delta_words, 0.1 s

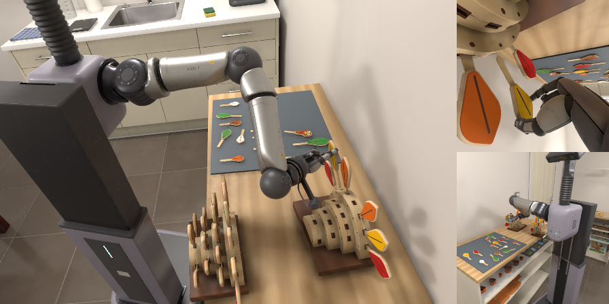R 204 555 582, 90 -23 38, -10 72 68, 25, tips 12 14 104, 12 65 105, 5 38 53, -9 36 47. Base. Camera 712, -7 67 74, 99 11 0

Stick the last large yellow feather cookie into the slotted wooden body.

R right 2 near 1 tipaway 0 close 15t501513498i501488498m500500500r500500500
